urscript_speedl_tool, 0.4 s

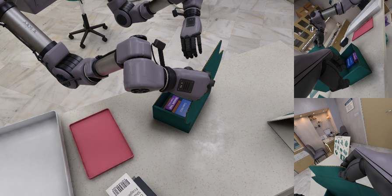R 133 460 483, 40 56 73, 88 0 -48, 0, tips 15 40 125, 21 53 126, 5 54 125, -11 53 122, -29 49 110. L 141 583 742, 20 93 -32, 37 23 90, 31, tips 15 -24 124, 22 -70 126, 5 -69 126, -13 -70 122, -33 -70 110. Base. Camera 1487, -5 75 66, 100 6 0

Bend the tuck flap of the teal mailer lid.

speedl(in_tool([-0.003, -0.035, 0.003, -0.34, -0.03, -0.49]), a=5) # right
rq_move(254) # right
set_thumb([0.000, 0.000, 0.000]) # right
set_index([0.000, 0.000, 0.000]) # right
set_middle([0.000, 0.000, 0.000]) # right
set_ring([0.000, 0.000, 0.000]) # right
set_little([0.000, 0.000, 0.000]) # right
speedl(in_tool([0.000, 0.000, 0.000, 0.00, 0.00, 0.00]), a=5) # left
rq_move(173) # left
set_thumb([0.000, 0.000, 0.000]) # left
set_index([0.000, 0.000, 0.000]) # left
set_middle([0.000, 0.000, 0.000]) # left
set_ring([0.000, 0.000, 0.000]) # left
set_little([0.000, 0.000, 0.000]) # left
set_base([0.000, 0.000, 0.000])
